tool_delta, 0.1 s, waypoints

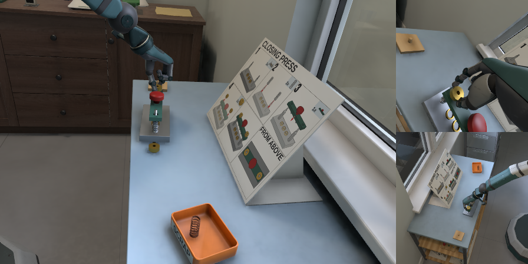R -81 403 924, 0 100 0, 87 0 49, 5, tips 2 30 124, 29 58 125, 7 44 71. Camera 502, 5 51 86, 99 -10 0

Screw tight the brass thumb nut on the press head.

R500500500500500500495t512507498i491493496m500500499
